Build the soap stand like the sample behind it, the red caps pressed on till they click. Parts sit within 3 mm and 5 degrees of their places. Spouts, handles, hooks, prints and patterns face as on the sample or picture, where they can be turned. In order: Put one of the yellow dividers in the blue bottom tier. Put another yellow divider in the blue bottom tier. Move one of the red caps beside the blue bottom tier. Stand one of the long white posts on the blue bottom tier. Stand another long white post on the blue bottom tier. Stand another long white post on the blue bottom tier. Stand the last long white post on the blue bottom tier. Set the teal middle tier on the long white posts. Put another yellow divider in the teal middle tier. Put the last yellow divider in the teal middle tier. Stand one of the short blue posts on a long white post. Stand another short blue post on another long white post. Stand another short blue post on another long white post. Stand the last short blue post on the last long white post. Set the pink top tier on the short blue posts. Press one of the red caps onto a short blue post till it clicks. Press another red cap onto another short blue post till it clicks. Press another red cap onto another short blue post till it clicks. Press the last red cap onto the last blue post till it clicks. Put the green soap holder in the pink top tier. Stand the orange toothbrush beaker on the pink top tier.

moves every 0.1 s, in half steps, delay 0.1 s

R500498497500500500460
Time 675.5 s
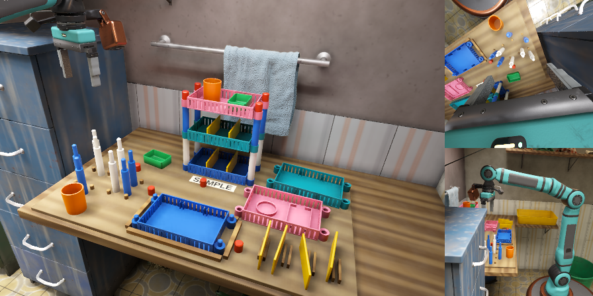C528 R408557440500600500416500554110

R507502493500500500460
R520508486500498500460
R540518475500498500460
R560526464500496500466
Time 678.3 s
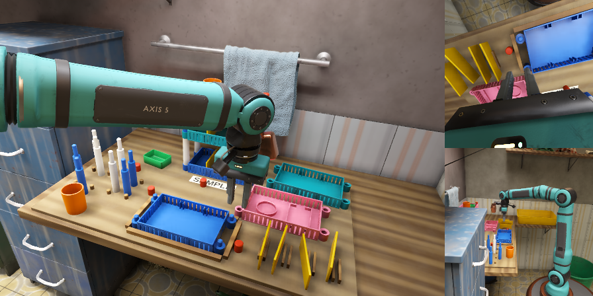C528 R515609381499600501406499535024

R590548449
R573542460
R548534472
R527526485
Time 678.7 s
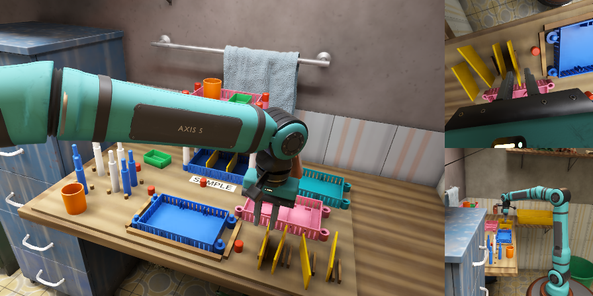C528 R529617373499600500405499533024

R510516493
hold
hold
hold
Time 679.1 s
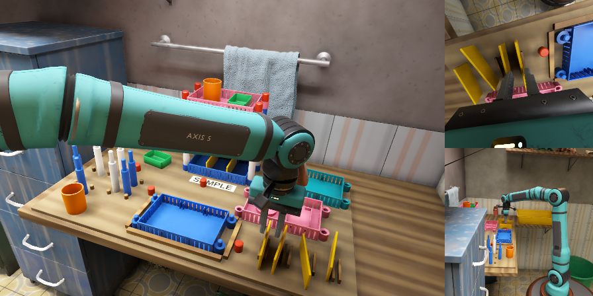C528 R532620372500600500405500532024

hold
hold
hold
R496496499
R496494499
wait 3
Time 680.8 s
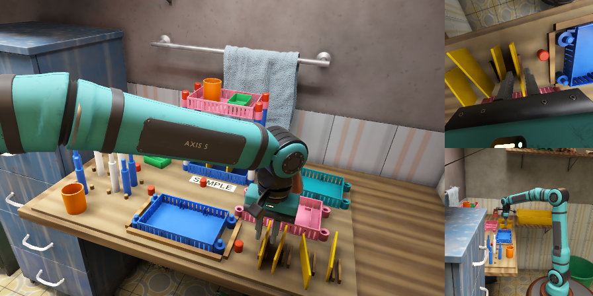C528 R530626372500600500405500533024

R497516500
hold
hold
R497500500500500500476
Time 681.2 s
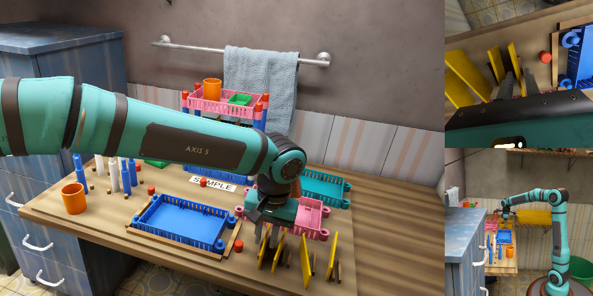C528 R530629372500600500405500533024

hold
R497498500
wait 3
R499482499
R494466500
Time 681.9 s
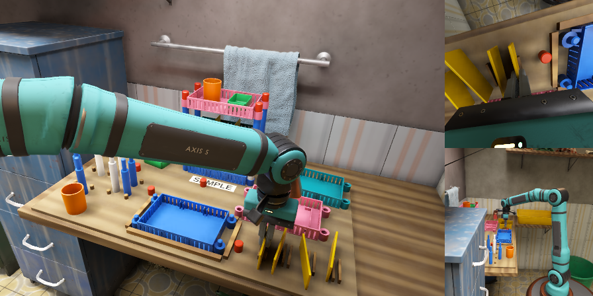C528 R530629373500600500405500533004

R477450505
R455440514
R421438525
R396438534
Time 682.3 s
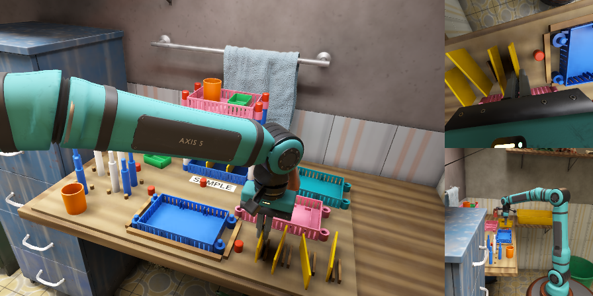C528 R527623374500600500405500533004

R381446541
R372454547
R369468550
R367484550
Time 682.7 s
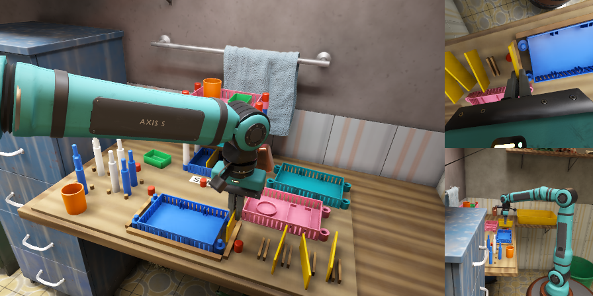C528 R509615380500600500405500533004

R364496550
R364502550
R372506544
R384510538
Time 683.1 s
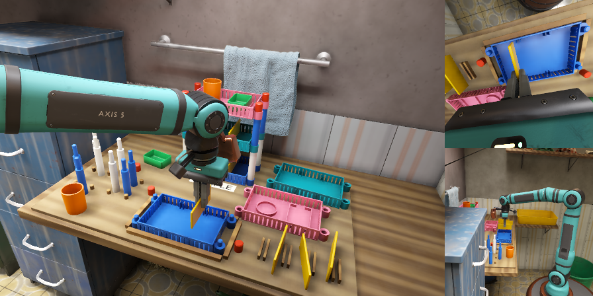C528 R489614388500600500405500533004

R405514532
R426518525
R453520515
R474518508
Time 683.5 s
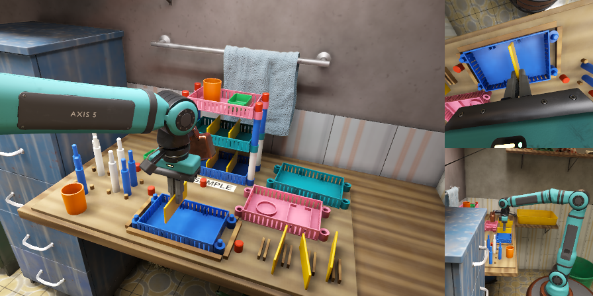C528 R474616393500600500405500532004

hold
hold
hold
hold
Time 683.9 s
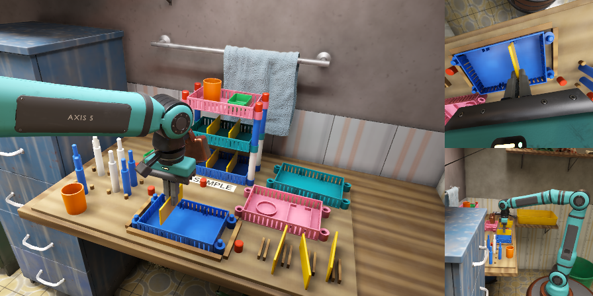C528 R472619393500600500405500533004

R499498499
R499502499
R499506499
R499510499
R499512499
R499512499
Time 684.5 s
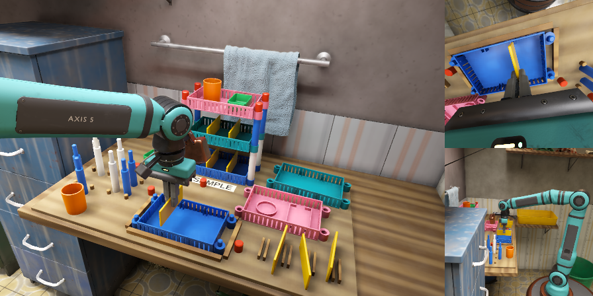C528 R472620393500600500405500533004

R499512499
R499512499
R499512499
R499512499
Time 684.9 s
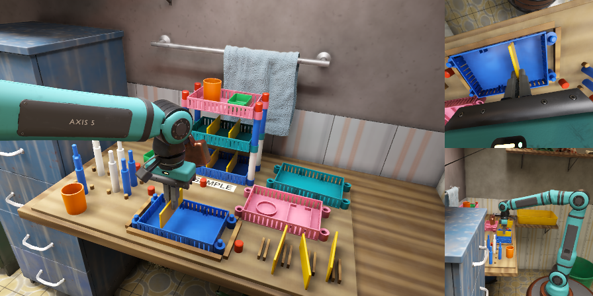C528 R472622393500600500405500533004

R499512499
R499512499
R499512499
R500512500
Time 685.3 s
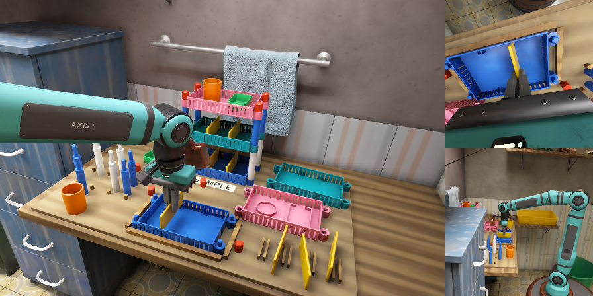C528 R472624393500600500405500533004

R500512500
R499512499
R499512499
R499512499
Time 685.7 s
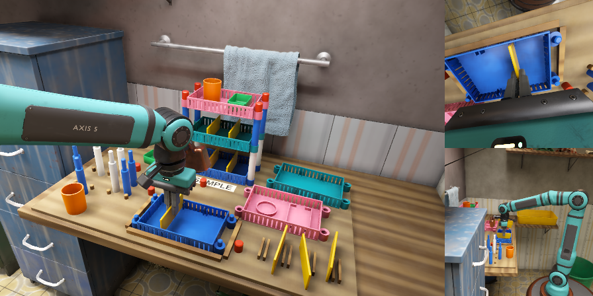C528 R473626393500600500405500533004

R499512499
hold
hold
R499498499
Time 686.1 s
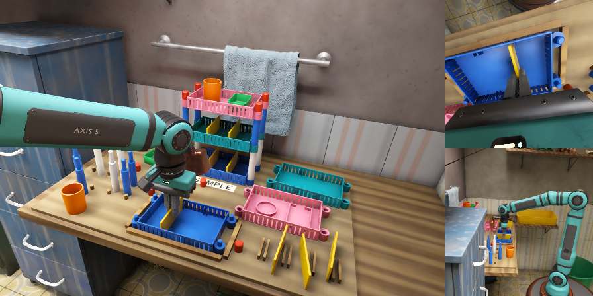C528 R473628393500600500405500533004

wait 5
R499498499500500500510
hold
hold
hold
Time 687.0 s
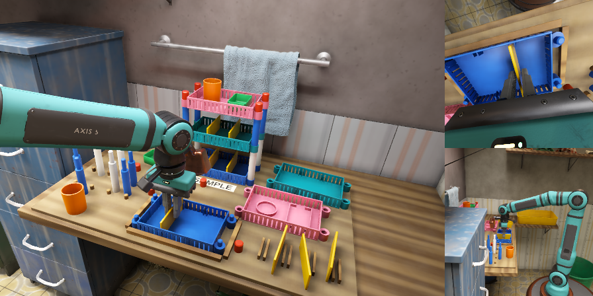C528 R473628393500600500405500533014

hold
R497470500
R503444497
R528424489
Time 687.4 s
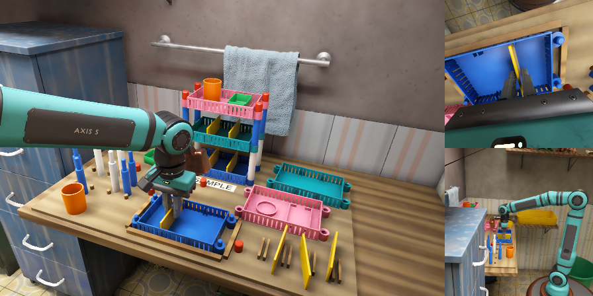C528 R473628393500600500405500533014

R561422477
R598440466
R625460456500502500510
R639480450499504499500
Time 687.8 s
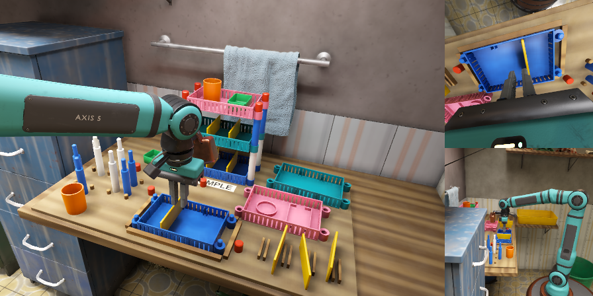C528 R479617391500600500405500532014

R646494446500506497500
R648502445500508497500
R646506443500508497500
R646504441499510499500
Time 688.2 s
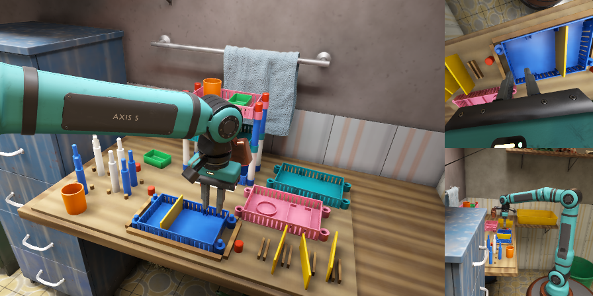C528 R501615384500600500406500535024

R643504441499508499500
R633506445499508499500
R622508450
R601512460
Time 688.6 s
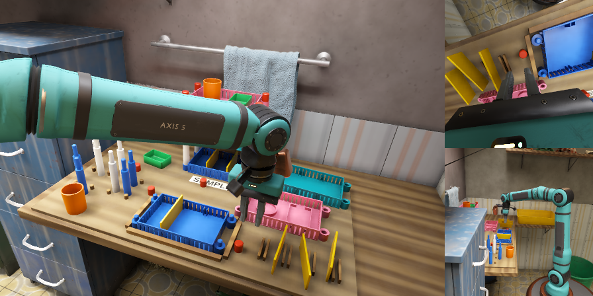C528 R523616375500600500408500539024

R578514468
R550516479
R524514490
hold
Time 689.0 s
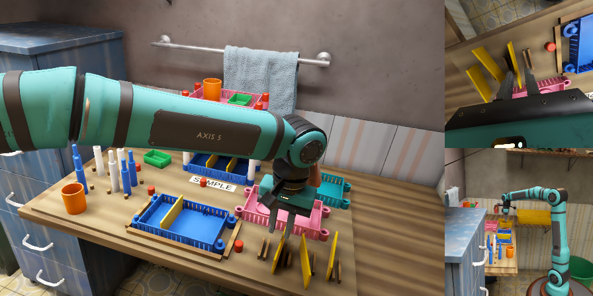C528 R537618369500600500409500540024

hold
R499500499
hold
hold
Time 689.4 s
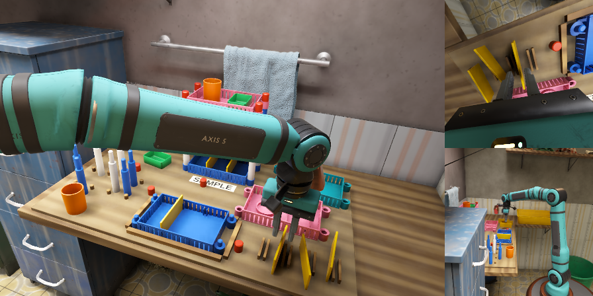C528 R539620369500600500408500540024

hold
R496508501
R496520501
R496536501
R497546500
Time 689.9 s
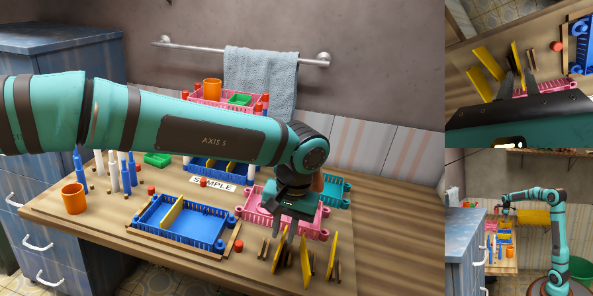C528 R539621369500600500408500540024

R497544500
R497534500
R497520500
hold
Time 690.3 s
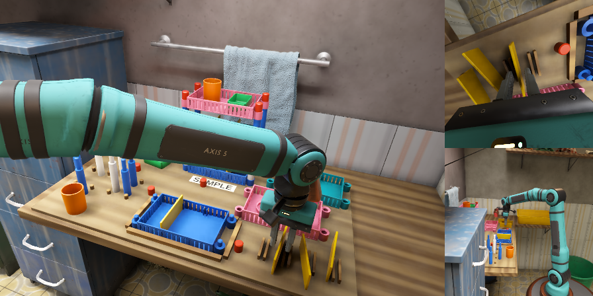C528 R539628369500600500408500540024

hold
R497498500500500500476
hold
hold
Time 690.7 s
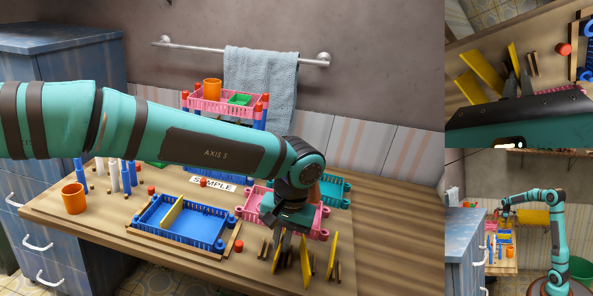C528 R538629369500600500408500540004

hold
R499498499
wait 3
R497482500
R494466500
R476450507
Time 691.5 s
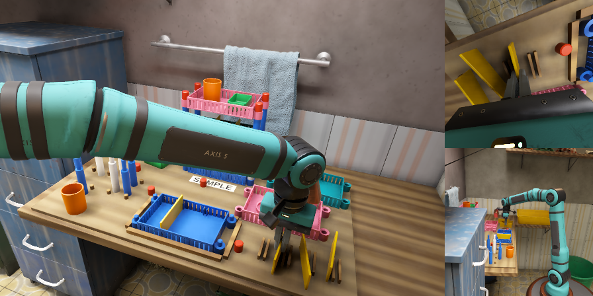C528 R539629369500600500408500540004

R453442515500498500500
R418442527500496500500
R391444537500494500500
R371452545501494501500
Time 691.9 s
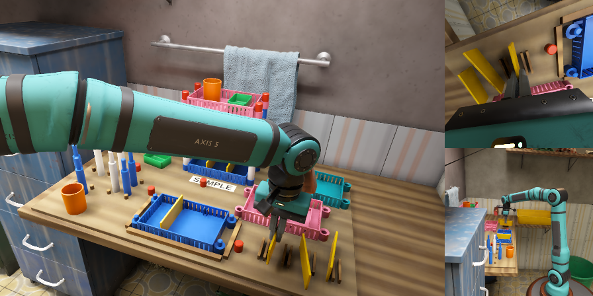C528 R534621371500600500408500540004

R364458547501494501500
R361472550501494501500
R359482551501492501500
R367496550500492500500
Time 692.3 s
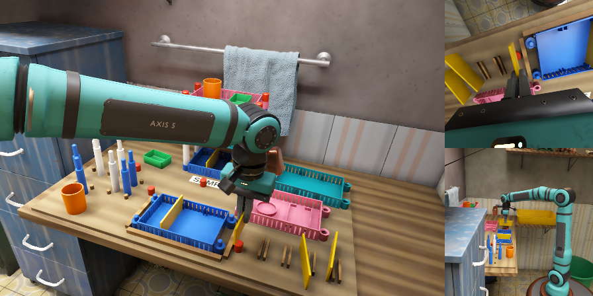C528 R514615378500600500407500537004

R379504546
R402512537500496500500
R422518529501496501500
R450518518
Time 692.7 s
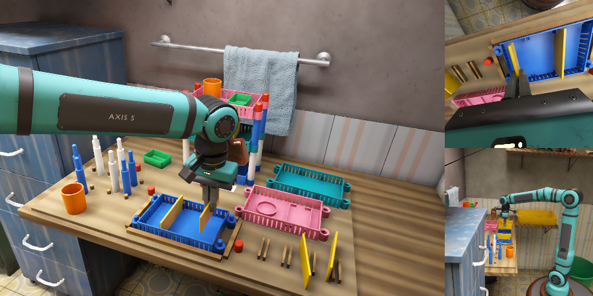C528 R495615385501600500406501533004

R473516510
R489510503
hold
hold
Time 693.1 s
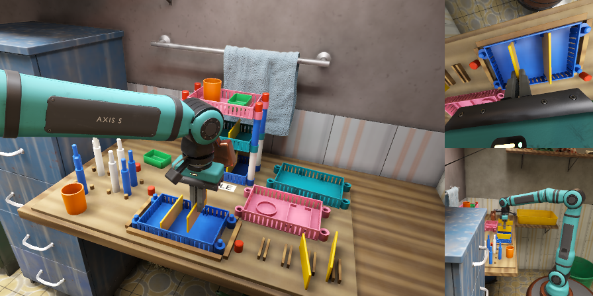C528 R489618388500600500405500532004

hold
R499498499
R499502499
R500506500
R500510500
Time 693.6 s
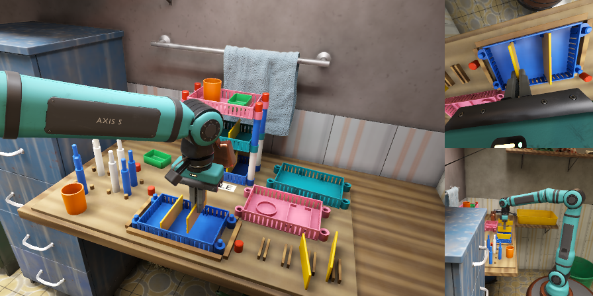C528 R489619388500600500405500532004

R500512500
R499512499
R499512499
R497512500
